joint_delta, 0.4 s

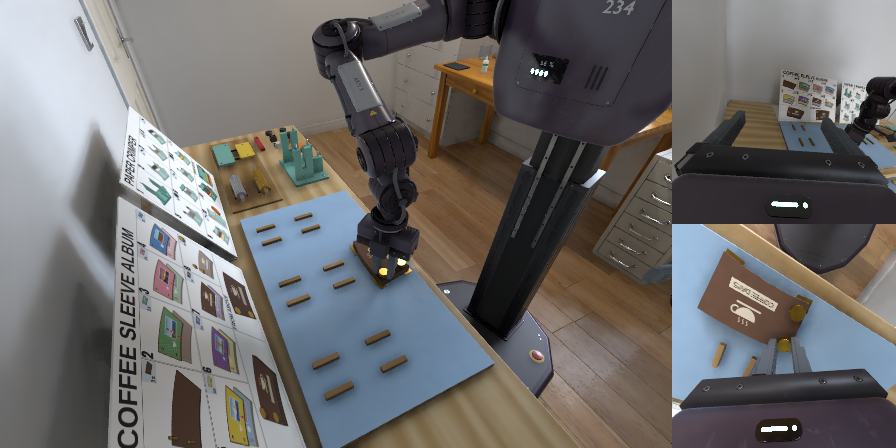R joints 78 30 -103 96 -73 -12 137, 436 -102 45, 0 0 -100, -32 95 0, 19. L joints -29 6 51 131 -68 13 -140, 402 295 271, 86 -51 -7, -49 -86 14, 110. Torso joints 774. Base. Camera 803 205 571, -47 -60 -64, -77 64 -3

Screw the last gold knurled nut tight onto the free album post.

R500500500500499501500510 B500500500
